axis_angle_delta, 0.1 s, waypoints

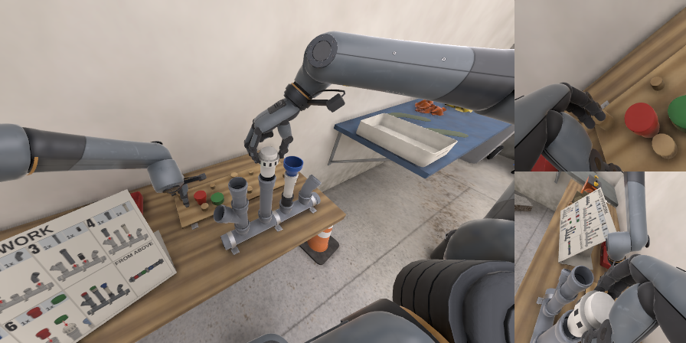R 466 -178 346, -1 0 -100, 21 98 0, 46, tips 16 15 124, 26 78 125, 6 78 125, -13 42 57. L 634 87 100, 0 1 -100, -99 -16 0, 61, tips 17 -8 123, 27 -86 125, 6 -86 125, -13 -40 66. Base. Head -19 41. Camera 130 -28 613, 71 -25 -66, -33 -94 0

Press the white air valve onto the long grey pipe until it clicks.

right position: 0.0 0.0 -1.7; rotation: -0.02 -0.90 0.44 0.1; gripper: 3.2; thumb: 0.6 4.6 -1.6; index: -0.2 -2.5 -0.6; middle: 0.0 -2.4 -0.8; ring: 0.0 -0.1 0.1
left position: 0.0 0.0 0.0; rotation: 0.32 -0.20 -0.92 0.5; gripper: 6.1; thumb: 0.0 -0.1 -0.1; index: 0.0 0.0 0.0; middle: 0.0 0.1 -0.1; ring: 0.0 0.0 0.0
base: 0.0 0.0 0.1
head: 0.5 0.1
